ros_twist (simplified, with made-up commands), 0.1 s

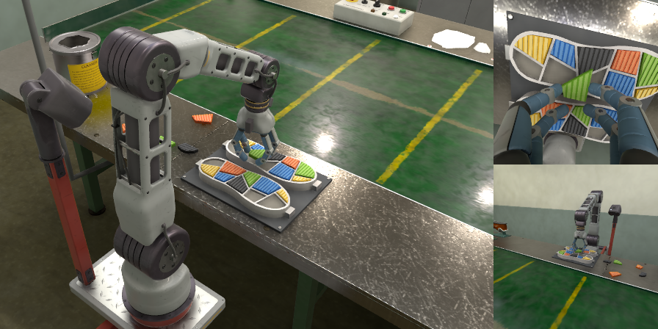R 695 -4 70, -1 1 -100, 22 -97 -1, 37, tips 18 -27 147, 18 26 146, -18 19 145, -18 -19 145. Camera -170 -614 879, 63 46 -62, 60 -80 2

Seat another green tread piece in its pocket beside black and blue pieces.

twist: {linear: {x: 0.004, y: -0.055, z: -0.046}, angular: {x: -0.01, y: -0.02, z: -0.17}}
gripper: {position: 0.022}
thumb: {thumb_x: 0.000, thumb_y: 0.000, thumb_z: 0.000}
index: {index_x: 0.000, index_y: 0.000, index_z: 0.000}
middle: {middle_x: 0.000, middle_y: 0.000, middle_z: 0.000}
ring: {ring_x: 0.000, ring_y: 0.000, ring_z: 0.000}
